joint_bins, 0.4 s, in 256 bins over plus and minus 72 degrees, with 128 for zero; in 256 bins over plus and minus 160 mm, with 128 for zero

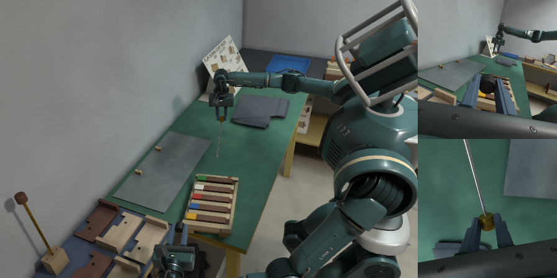R joints 70 43 -63 56 -109 93 -90, 576 -395 145, -1 1 -100, 99 17 -1, 24. L joints 35 29 5 51 -69 100 -89, 538 288 196, 18 -98 1, -98 -18 -1, 25. Torso joints 423. Base. Camera 266 841 989, 23 -76 -60, -96 -27 -3

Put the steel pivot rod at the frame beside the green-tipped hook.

128 128 128 128 128 128 128 1 128 128 128 128 128 128 128 1 128 112 161 120
